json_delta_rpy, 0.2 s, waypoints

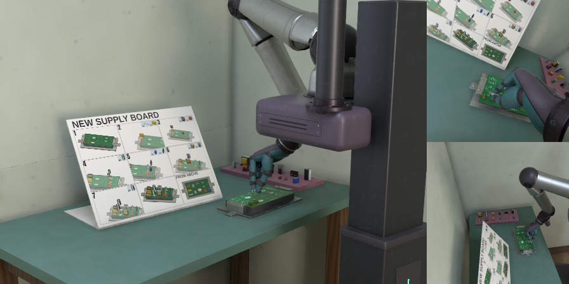R 357 -32 71, -2 29 -96, 100 5 0, 0, tips 15 38 125, 17 54 126, 6 45 64, -10 42 57, -21 41 52. Base. Camera -822 1010 513, 78 -59 -20, -60 -80 0

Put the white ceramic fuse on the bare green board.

{"arm": {"position": {"x": -9.1, "y": 14.2, "z": -17.4}, "rotation": {"roll": 0.2, "pitch": -0.2, "yaw": 4.4}, "grip": 0.01, "thumb": {"thumb_x": 1.6, "thumb_y": 8.9, "thumb_z": -2.8}, "index": {"index_x": 1.1, "index_y": -9.4, "index_z": -3.1}, "middle": {"middle_x": 0.0, "middle_y": 0.0, "middle_z": -0.1}, "ring": {"ring_x": -0.4, "ring_y": -0.5, "ring_z": 0.5}, "little": {"little_x": 0.8, "little_y": -0.8, "little_z": 0.6}}, "base": {"forward": 0.0, "left": -0.1, "turn_left": 0.0}}
